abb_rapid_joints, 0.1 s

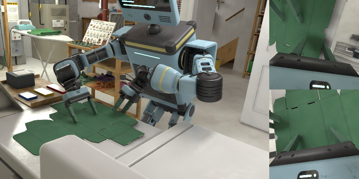R joints 98 23 -69 80 94 -72 -39, 566 -10 21, -5 59 -81, 100 0 -6, 101. L joints 113 39 -96 135 51 -71 9, 429 65 31, 44 -32 -84, -89 -3 -45, 59. Torso joints 385. Base. Camera 1234 807 517, -73 -60 -33, -65 76 7
T_ROB_R: MoveAbsJ [97.5,23.2,-69.1,80.4,93.8,-71.5,-38.9], vmax, fine, tool0;
T_ROB_R: g_MoveTo 100.6;
T_ROB_L: MoveAbsJ [113.0,39.2,-95.7,134.8,50.8,-71.2,9.1], vmax, fine, tool0;
T_ROB_L: g_MoveTo 59.3;
Set_torso [385.4];
Set_base [0.0,0.0,0.0];

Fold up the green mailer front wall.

T_ROB_R: MoveAbsJ [96.3,23.8,-70.0,82.1,91.8,-70.0,-38.7], vmax, fine, tool0;
T_ROB_R: g_MoveTo 100.0;
T_ROB_L: MoveAbsJ [115.6,32.9,-96.1,132.2,52.8,-80.4,11.9], vmax, fine, tool0;
T_ROB_L: g_MoveTo 57.8;
